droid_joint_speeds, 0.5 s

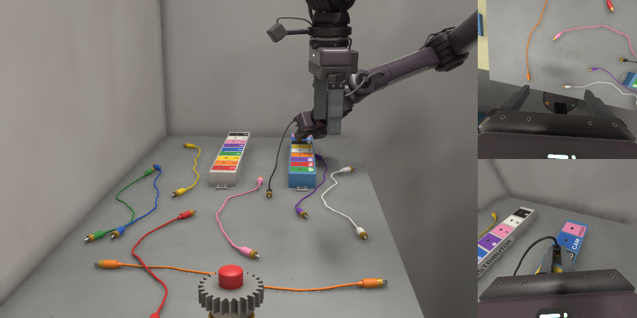R joints 13 60 -33 96 -17 -82 119, 504 -519 63, 30 -77 -57, -93 -36 0, 13. L joints 118 15 -121 78 -74 31 150, 560 96 240, 0 0 -100, 0 -100 0, 110. Torso joints 793. Base. Camera 745 997 437, -4 -96 -28, -100 4 -1

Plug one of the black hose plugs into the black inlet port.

[0.02, -0.03, -0.04, -0.05, 0.02, 0.02, 0.00, 1.00, 0.00, -0.01, 0.00, -0.01, 0.00, 0.00, 0.00, 0.00, 0.000, 0.000, 0.000, 0.000]
